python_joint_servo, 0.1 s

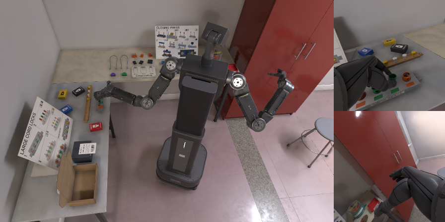R joints -29 34 72 128 90 -64 55, 345 -460 367, 66 68 -32, 72 -70 1, 81, tips 13 -10 103, 18 89 104, 3 90 105, -11 90 102, -24 88 86. L joints -31 15 91 82 33 -50 40, -43 743 48, 43 24 -87, 48 -88 -1, 3, tips 13 -28 104, 13 -50 105, 6 -37 55, -8 -35 49, -18 -34 44. Torso joints 794. Base. Camera -1031 -50 1309, 63 15 -77, 30 -95 6
right.servo_j([-0.512, 0.598, 1.251, 2.228, 1.579, -1.116, 0.953])
right.gripper.move(0.081)
right.move_thumb(0.013, -0.010, 0.103)
right.move_index(0.018, 0.089, 0.104)
right.move_middle(0.003, 0.090, 0.105)
right.move_ring(-0.011, 0.090, 0.102)
right.move_little(-0.024, 0.088, 0.086)
left.servo_j([-0.539, 0.261, 1.594, 1.431, 0.568, -0.879, 0.701])
left.gripper.move(0.003)
left.move_thumb(0.013, -0.028, 0.104)
left.move_index(0.013, -0.050, 0.105)
left.move_middle(0.006, -0.037, 0.055)
left.move_ring(-0.008, -0.035, 0.049)
left.move_little(-0.018, -0.034, 0.044)
torso.move(0.794)
base.move(0.000, 0.000, 0.000)

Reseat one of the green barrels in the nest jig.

left.servo_j([-0.539, 0.262, 1.592, 1.431, 0.567, -0.879, 0.701])
left.gripper.move(0.000)
left.move_thumb(0.013, -0.031, 0.104)
left.move_index(0.013, -0.047, 0.105)
left.move_middle(0.005, -0.037, 0.056)
left.move_ring(-0.008, -0.035, 0.051)
left.move_little(-0.017, -0.034, 0.046)
